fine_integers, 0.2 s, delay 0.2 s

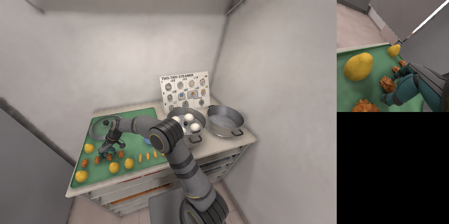R 421 368 19, 0 0 -100, -16 99 0, 25, tips 12 14 105, 13 65 105, 5 37 62. Base. Camera 21 136 617, 73 -21 -65, -27 -96 0
42131,36844,1879,2453,-31275,23,2464,1240,1362,10459,1269,6479,10531,537,3692,6249,0,0,0

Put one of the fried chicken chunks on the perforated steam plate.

42129,36843,1895,2452,-31275,24,1472,1244,2031,10459,1275,5691,10532,538,3701,6249,-2,6,-1
